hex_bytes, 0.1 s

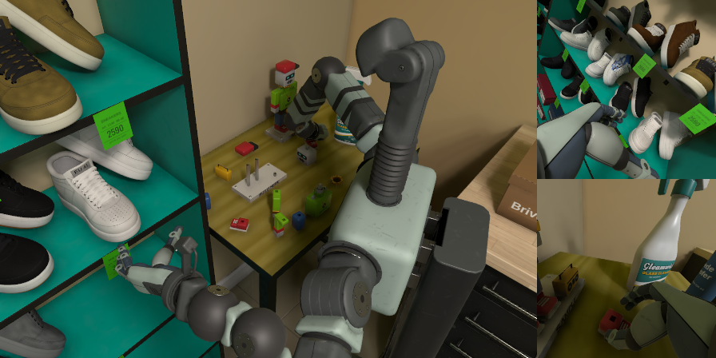R 172 938 1305, -21 82 53, 93 0 37, 42, tips 13 12 105, 20 66 105, 5 67 105, -8 34 56. L -190 549 465, -16 12 98, 94 -30 19, 81, tips 13 10 103, 18 -89 104, 3 -89 105, -11 -90 102. Base. Camera 986, 1 66 75, 100 -1 0

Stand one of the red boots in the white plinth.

7E780C8508008008007AB800800800800800800800800800800800800800800800800800800000800800800800800800800800800800800800800800800
